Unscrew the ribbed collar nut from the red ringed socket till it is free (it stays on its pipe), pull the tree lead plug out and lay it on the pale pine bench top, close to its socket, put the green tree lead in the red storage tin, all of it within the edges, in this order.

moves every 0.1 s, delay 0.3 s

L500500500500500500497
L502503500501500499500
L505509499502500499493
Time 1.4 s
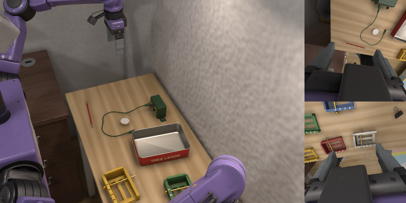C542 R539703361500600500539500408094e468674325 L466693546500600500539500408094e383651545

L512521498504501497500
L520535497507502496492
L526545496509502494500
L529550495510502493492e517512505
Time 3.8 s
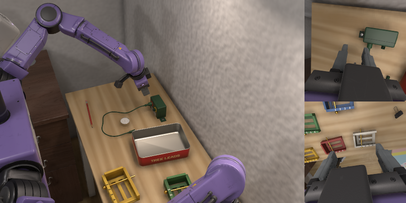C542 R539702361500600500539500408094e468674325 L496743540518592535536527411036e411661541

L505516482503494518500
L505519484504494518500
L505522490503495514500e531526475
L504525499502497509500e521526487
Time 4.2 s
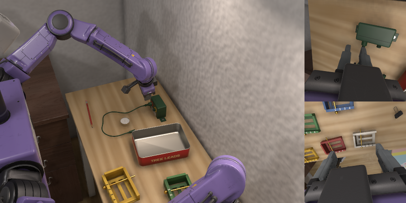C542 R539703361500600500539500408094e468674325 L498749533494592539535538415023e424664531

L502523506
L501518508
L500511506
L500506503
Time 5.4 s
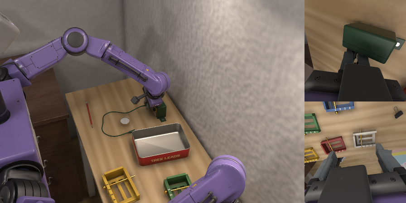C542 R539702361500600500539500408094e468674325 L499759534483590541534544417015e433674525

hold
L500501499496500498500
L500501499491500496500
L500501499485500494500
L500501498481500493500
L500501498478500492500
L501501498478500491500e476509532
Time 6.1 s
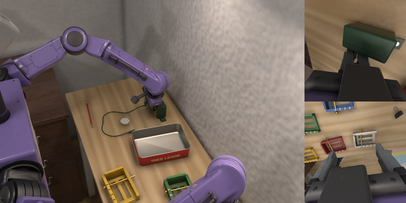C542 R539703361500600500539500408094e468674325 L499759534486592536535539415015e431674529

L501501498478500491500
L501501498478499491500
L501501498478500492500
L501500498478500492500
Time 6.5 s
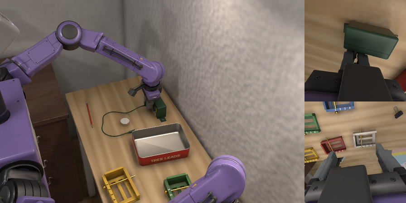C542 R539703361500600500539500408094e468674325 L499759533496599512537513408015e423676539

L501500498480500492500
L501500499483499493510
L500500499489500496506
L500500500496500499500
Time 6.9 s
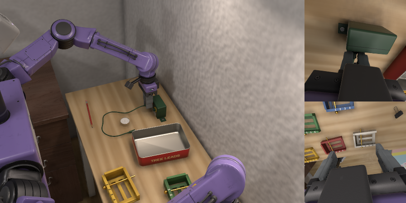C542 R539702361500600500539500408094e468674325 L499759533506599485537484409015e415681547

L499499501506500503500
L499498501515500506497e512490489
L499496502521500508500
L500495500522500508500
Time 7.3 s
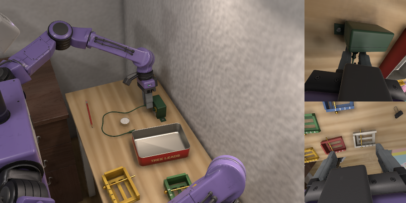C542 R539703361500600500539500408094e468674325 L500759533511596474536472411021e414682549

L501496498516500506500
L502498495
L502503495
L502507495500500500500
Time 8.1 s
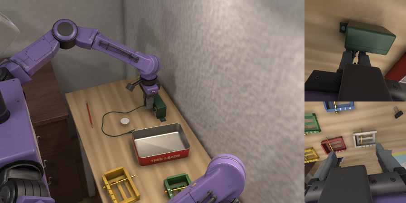C542 R539702361500600500540500408094e469674325 L499759533500600501538501408019e421677541

L497498507
R500500500 L497492506
L498488504
L499487503
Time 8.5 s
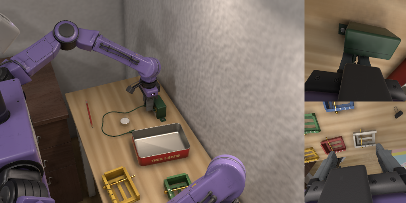C542 R539703360500600500539500408094e468674325 L499762534500600501538501408018e421678542

R499499502 L500490498
L503495493
R500499502 L503503492
L503509494e504506498
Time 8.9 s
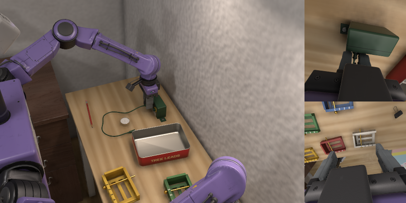C542 R539703360500600500539500408094e468674325 L499758534500600500538500407018e420676542

R500501499 L502512495e503508500
R500501498 L501513496e503509501
L500509501
R500500498 L498504507
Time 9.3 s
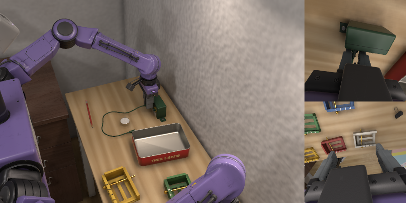C542 R539702361500600500540500408094e469674325 L499760533500600501538501408019e421677541

L498498507
L497492506
R500500501 L498488504
L498487503
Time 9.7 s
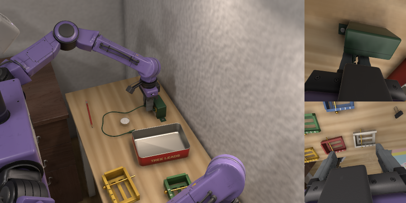C542 R539703360500600500539500408094e468674325 L499762534500600500538500407018e421678542

R500499502 L500491498
L503495493
L503502492
L502508494
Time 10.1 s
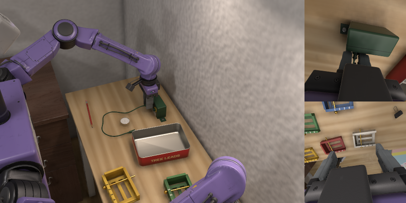C542 R539703360500600500539500408094e468674325 L499758534500600500538500407019e420677542

R500501499 L502512495
L501514496
R500501498 L500509501
L498504506e496506506
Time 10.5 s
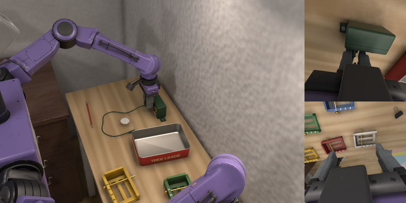C542 R539702361500600500540500408094e469674325 L499760533500600501538501408019e421677541

L497498507
L497492506
L498488504
R499499501 L499487503
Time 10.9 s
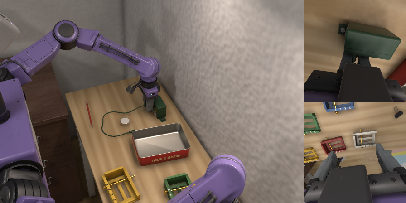C542 R539703360500600500539500408094e468674325 L499762534500600500538500407018e421678542

R499499502 L501490498
R500499502 L503495493
L503502492
L502508494
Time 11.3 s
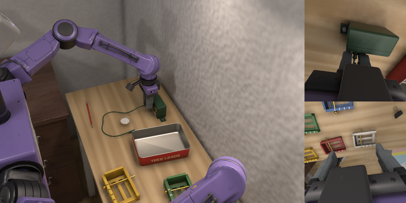C542 R539703360500600500539500408094e468674325 L499758534500600500538500407019e420677542

R500500499 L502512495
L501513497
R500501498 L499510501
R500501498 L497505506
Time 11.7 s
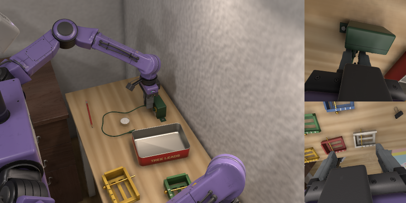C542 R539702361500600500540500408094e469674325 L500759533500600501538501408019e421677541

L497498507
L498492506
R500499501 L498487504
L499487504
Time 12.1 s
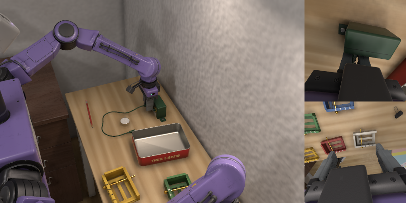C542 R539703360500600500539500408094e468674325 L499762533500600501538501408018e421678542

R500499502 L498490504
Le497501503
R499499502
hold
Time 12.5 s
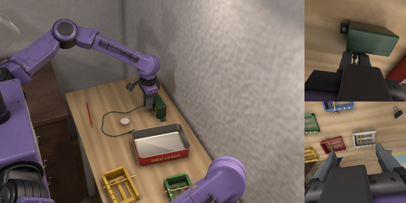C542 R540703360500600500539500408094e468674325 L499758534500600500538500407019e420676542

hold
L501500498
R499499500 L504500493
L504504492
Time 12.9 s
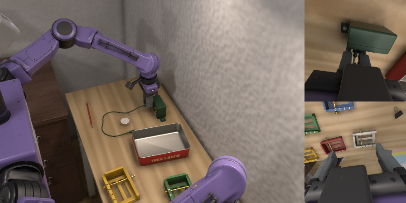C542 R540703361500600500539500408094e468674325 L499758534500600500538499407019e419677543

L503508494
L501512495
R500501498 L501513496
L499509501
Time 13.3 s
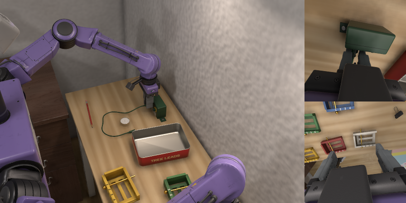C542 R539702361500600500540500408094e469674325 L500758533500600501538501408019e421677541

L497505506
L497498507
L498492506
R500499502 L498488505
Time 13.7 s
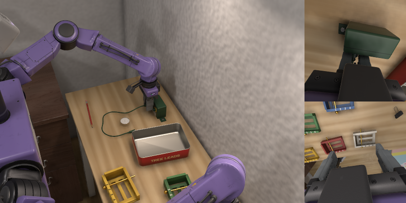C542 R539702361500600500540500408094e468674325 L499762533500600501538501408018e421678542

R500499502 L499487503
L501490498
R500499502 L503495493
L503502492
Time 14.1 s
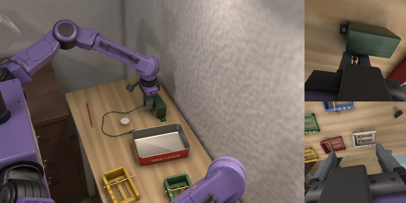C542 R539703360500600500539500408094e468674325 L499759534500600500538500407019e420677542

L503508494e504507499
R500501499 L502512495
R500501498 L501512497
L500509502
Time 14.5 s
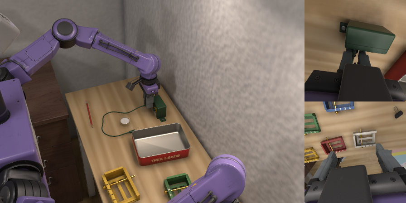C542 R539702361500600500539500408094e469674325 L499758533500600501538501408019e421676541

R500501498 L498504507
L497497508
L497491506
L498488504
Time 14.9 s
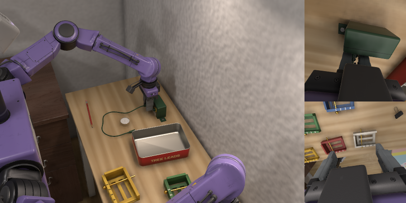C542 R539703361500600500539500408094e468674325 L499762533500600500538501408018e421679542

L498488503
R500499502 L496492503
L494496501500500500505
L493501498
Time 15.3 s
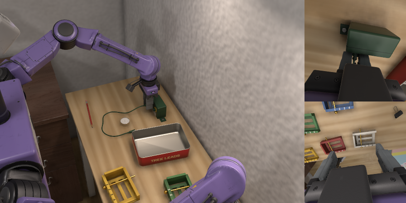C542 R539703360500600500539500408094e468674324 L499759534500600500538500407019e420677542

L493503493
L491503491
R500500499 L489502491
L490500494
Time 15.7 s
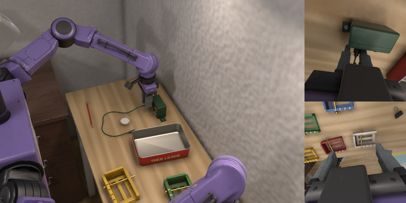C542 R539702361500600500539500408094e469674325 L497758534500600500538500407024e418676543

hold
hold
hold
hold
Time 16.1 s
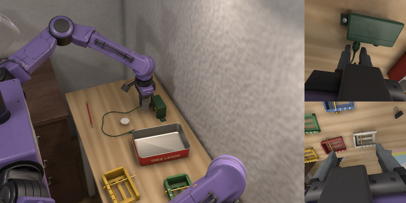C542 R539703361500600500539500408094e469674325 L494759531500600500538500407024e416674544

L499500499
L498500499500500501476
L498500499
hold
hold
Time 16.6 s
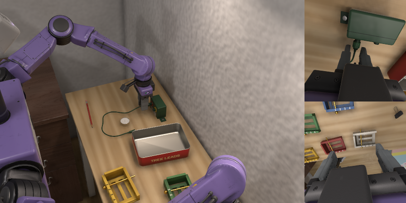C542 R539703361500600500539500408094e468674325 L494759531500600500538500407024e416674544

L498500499
L496500499
L494500498
L490500496e494501505
L487500494
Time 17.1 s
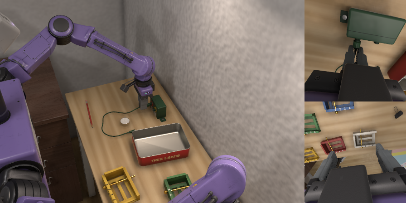C542 R540703361500600500539500408094e468674325 L494759531500600500538500407009e416674544

L486500494
L489502496
L491507497
L494512498
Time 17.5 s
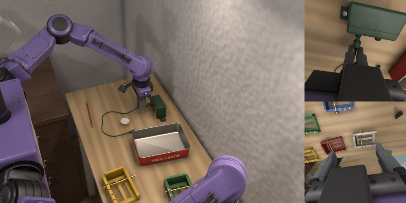C542 R539702361500600500539500408094e469674325 L490759529500600500538500407009e414674546

L496515499
L498516499
L500515499
L500512500
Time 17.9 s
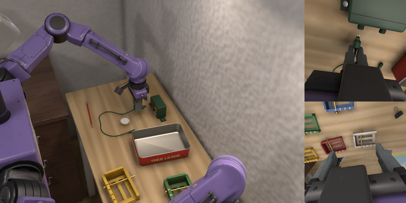C542 R539703361500600500539500408094e469674325 L488761528499600500538500407009e413674546

hold
hold
hold
L500500500
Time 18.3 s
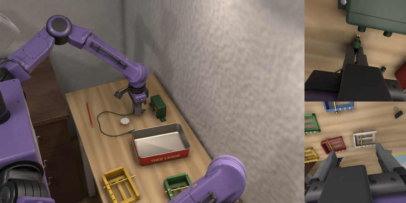C542 R540703361500600500539500408094e469674325 L488766528499600500538500407009e414676546

hold
L500500500500500500512
hold
L500500500
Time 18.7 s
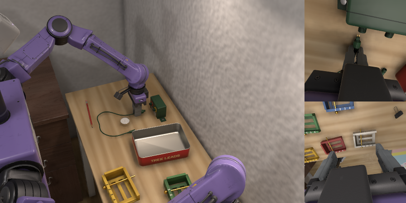C542 R539703361500600500539500408094e469674325 L488766528499600500538500407009e414676546

hold
L500499500500499500505
L499494499500496500500
L497488499500492500500
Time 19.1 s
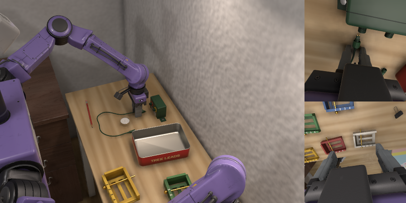C542 R539702361500600500539500408094e469674325 L488767528499600500538500407021e414676546

L495479498500486500500e492487500
L493473498500481500500e489483500
L489473496500478500500e487481500
L485476496500477500500e485481501
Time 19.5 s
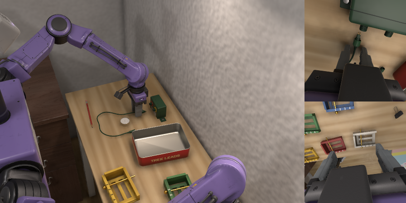C542 R540703361500600500539500408094e469674325 L487763528499600500545500411026e413673546

L479483495500477500500e483482502
L475488494500477500500e481484503
L471494493500478501500
L469497492500478501500
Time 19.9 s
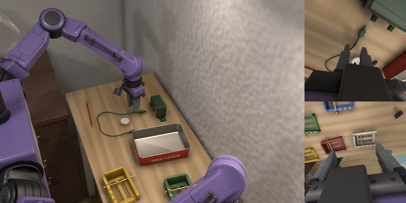C542 R539703361500600500539500408094e469674325 L482755527500600500567500426026e408667547

L467499492500478501500
L466500492500477500500
L466501492500477500500e476490503
L466502492500477500500
